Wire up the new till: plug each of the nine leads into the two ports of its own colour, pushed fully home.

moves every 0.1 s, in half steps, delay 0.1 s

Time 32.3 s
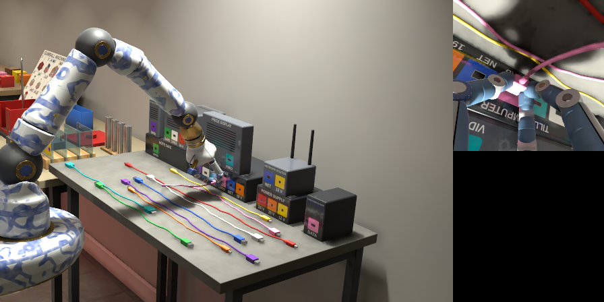C517 R499658695535587535433497574008t500474645i501502645m492501647e422555635

hold
R504500499t500523490i473483474m534484471
R506500500t500526487i470482469m537482466
R502500506t500521490i474484476m532484473
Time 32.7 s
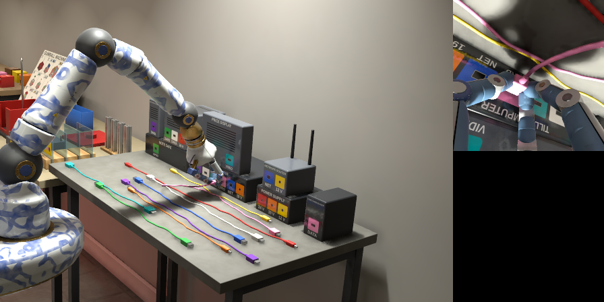C517 R499658694534587535433497574008t500474645i502502645m493502647e422555635

R499500509t500525488i471483471m535483468
R502500506t500528486i468481467m538481463
R507500502t500531483i466480462m540480458
R508500504
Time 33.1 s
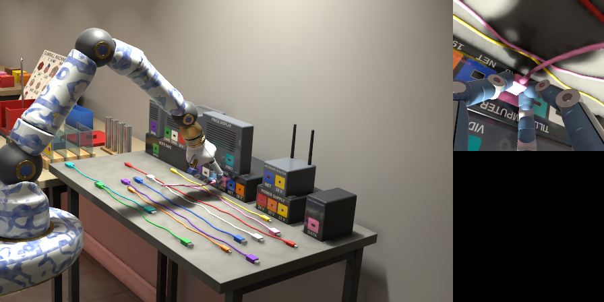C517 R499658695534587535433497574008t500474645i501502645m493501647e422555636

R509500507
hold
hold
R506500506501498497500t500530484
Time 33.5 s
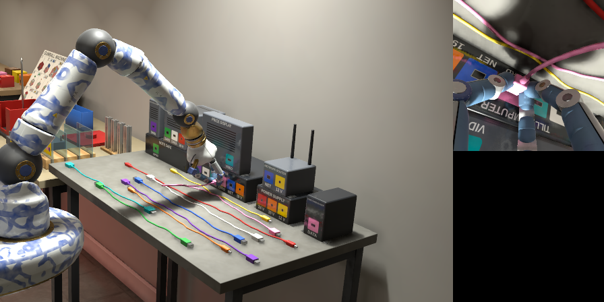C517 R500658695534587535433497574008t500474645i501502645m493501647e422555636

hold
hold
hold
R510502509497500497500t500533481i463478456m542478452
R513502512494500496500t500536478i462477451m544477447
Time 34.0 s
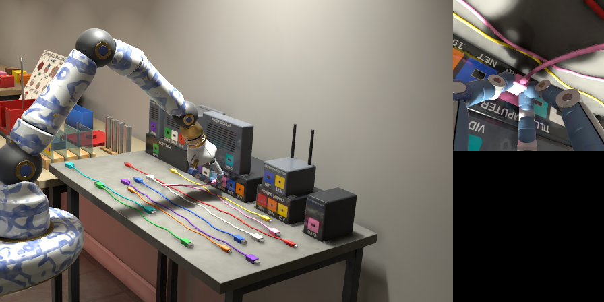C517 R500658695535587535433497574008t500474645i501502645m493502647e422555637

R515500512501498502500i461477450m544477446
R516500509510498509500t500536477m544477445
R515500507509494501500t500536478
R513504508502490493500t500535478
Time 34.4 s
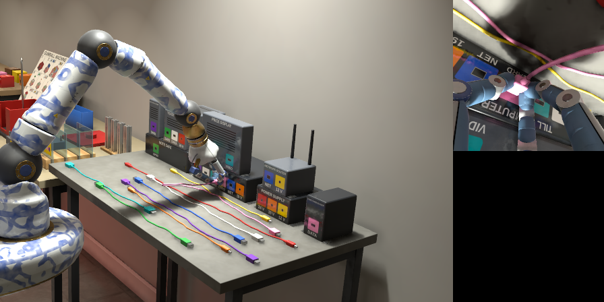C517 R501658696532587536433494574007t500475644i501502645m493502647e424556635

R513504512500502494500
R516502516499514498500
R515502514499504498500
R515502512499490498500
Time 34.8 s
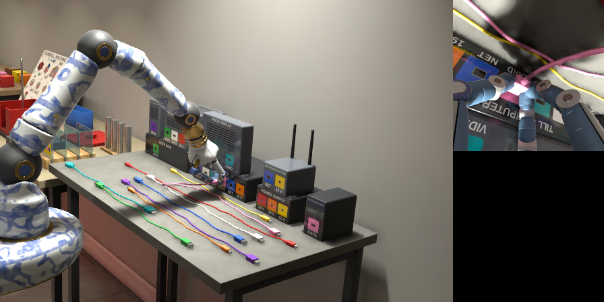C517 R501658696535587534435497576007t500475644i501502645m493502647e423556637

hold
R515502512501500497500
R510502509
R506502504
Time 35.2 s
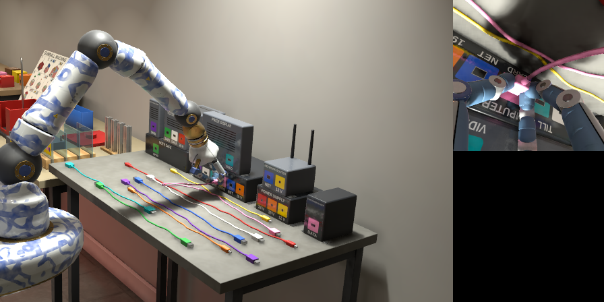C517 R501658696534587535433497574007t500475644i501502645m493502647e423556637

R506502504
hold
hold
Rt500500498i486490488m520491485
Rt500482499i503500499m504500497
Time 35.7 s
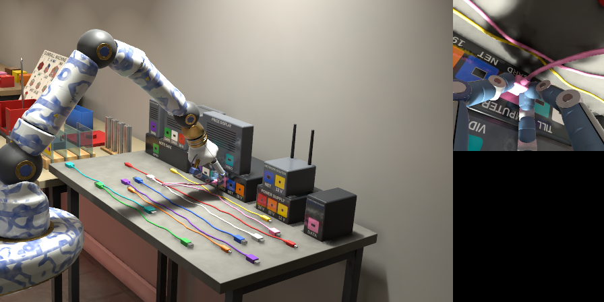C517 R500658696535587535433497574008t500475644i501502645m493502647e423556636

Rt500477498
R506502500500500500500t500477498m504501497
Rt500498501m506501496
Rt500511502m508500494
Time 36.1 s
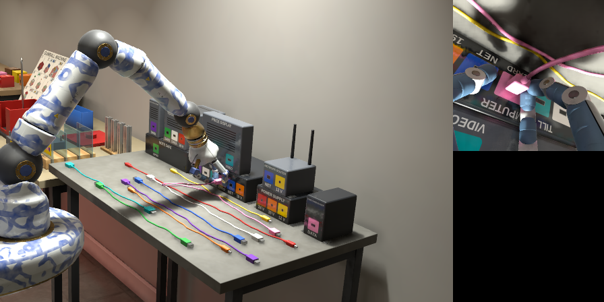C517 R501658696535587536433497574026t500451642i506504645m494503645e423556636

Rt500516502m510499493
Ri497498499m510498492
Rt500505500m510496493
Rt500501501m504498499
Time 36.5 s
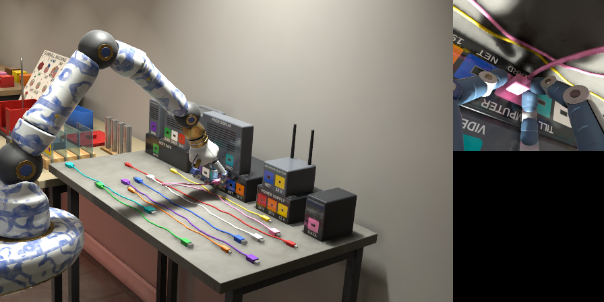C517 R501658697535587535433497574015t500467644i509504646m498503642e423556636

Rt500499502m500498502
Rt500498502m499499502
R499496498
R495486491t500498501
R491474482503500501500
R507472459506500506500t500499500
